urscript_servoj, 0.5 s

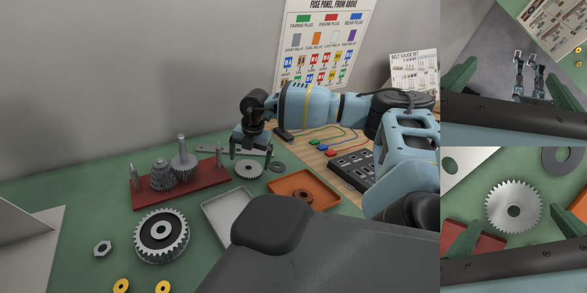R joints 127 90 -111 100 -92 82 -89, 393 -561 48, 0 -1 -100, -99 -17 0, 110. L joints 5 144 44 95 141 -94 37, 425 261 398, 0 0 -100, 0 -100 0, 110. Torso joints 428. Base. Head -54 36. Camera 154 -70 493, 48 -65 -58, -81 -59 0
servoj([2.2200, 1.5684, -1.9314, 1.7502, -1.6062, 1.4381, -1.5585]) # right
rq_move(0) # right
servoj([0.0847, 2.5151, 0.7608, 1.6540, 2.4570, -1.6470, 0.6519]) # left
rq_move(0) # left
set_torso([0.428])
set_base([0.000, 0.000, 0.0000])
set_head([-0.9372, 0.6235])

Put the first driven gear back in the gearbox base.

servoj([2.1711, 1.5553, -1.9547, 1.7377, -1.6153, 1.3656, -1.5554]) # right
set_base([0.000, 0.000, -0.0001])
set_head([-0.9356, 0.6238])
